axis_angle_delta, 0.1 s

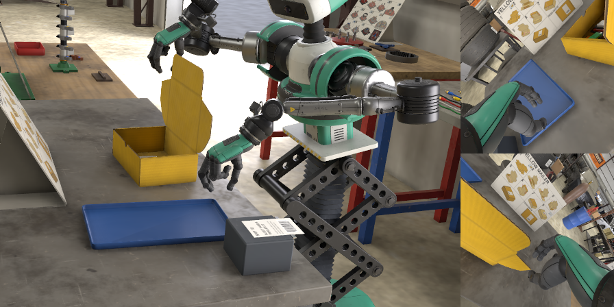R 476 -143 248, 1 -14 -99, 100 8 -1, 28, tips 15 26 124, 23 68 125, 6 69 125, -10 40 66, -21 40 59. L 474 362 85, -1 0 -100, -98 20 1, 30, tips 15 -24 124, 24 -69 126, 7 -70 125, -10 -40 66, -22 -39 60. Base. Camera 1019 1712 688, -36 -87 -34, -93 35 9

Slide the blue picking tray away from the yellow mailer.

right position: 0.0 0.0 0.0; gripper: 2.8; thumb: 0.0 0.0 0.0; index: 0.0 0.0 0.0; middle: 0.0 0.0 0.0; ring: 0.0 0.0 0.0; little: -0.1 0.0 -0.1
left position: -0.8 2.6 -1.4; rotation: 0.00 0.00 1.00 7.8; thumb: 0.0 0.0 0.0; index: 0.0 0.0 0.0; middle: 0.0 0.0 0.0; ring: 0.0 0.0 0.0; little: 0.0 -0.1 -0.1
base: 0.0 0.0 0.0
